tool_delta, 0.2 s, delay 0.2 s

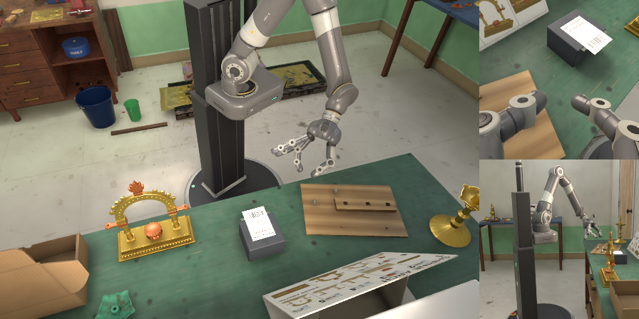R 223 797 713, -41 65 -64, -87 -5 50, 27, tips 0 -26 176, 30 124 157, 0 24 178, -30 122 159. Base. Camera 960, -1 72 69, 100 1 0

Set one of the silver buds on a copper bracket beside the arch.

R431437467514501489501t500500500i500500500m500500500r500504496
